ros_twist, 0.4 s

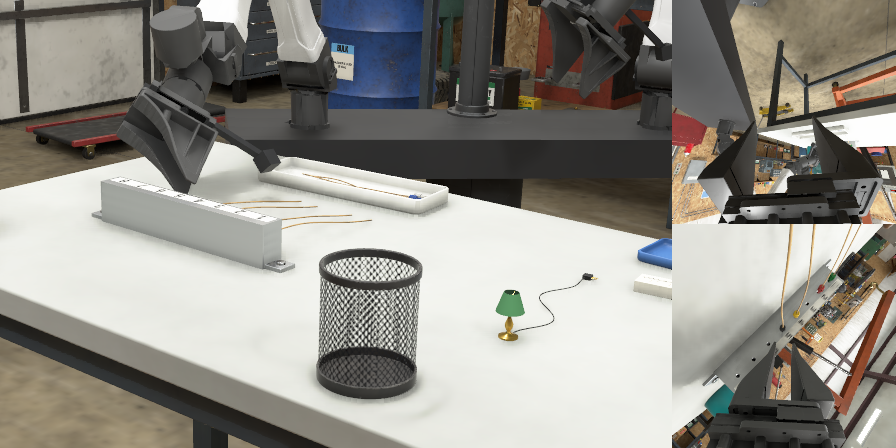R 611 -497 51, 91 -22 -36, 42 45 79, 22. L 270 68 109, 4 -62 -78, 97 21 -13, 75. Camera 1857 -494 389, -95 13 -30, 13 99 3

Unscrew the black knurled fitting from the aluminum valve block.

right_twist: {linear: {x: 0.007, y: 0.000, z: -0.015}, angular: {x: 0.01, y: 0.00, z: -0.02}}
right_gripper: {position: 0.021}
left_twist: {linear: {x: 0.000, y: 0.000, z: 0.000}, angular: {x: 0.00, y: 0.00, z: 0.00}}
left_gripper: {position: 0.075}
